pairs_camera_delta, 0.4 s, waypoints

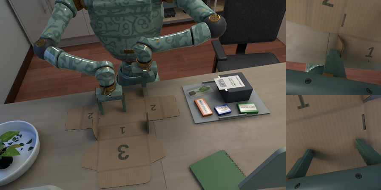R -137 73 992, 10 81 58, -99 12 0, 94. L 7 -51 1031, 1 70 72, -100 7 -6, 0. Base. Camera 1510, -8 -70 -71

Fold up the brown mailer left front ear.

R: position x=+2 y=+9 z=+10 rotation rx=+0.2 ry=+0.3 rz=+0.3 grip=+1 | L: position x=-41 y=+28 z=+20 rotation rx=-0.2 ry=+0.7 rz=-0.7 | base forward=+0 left=+0 turn_left=+0.0
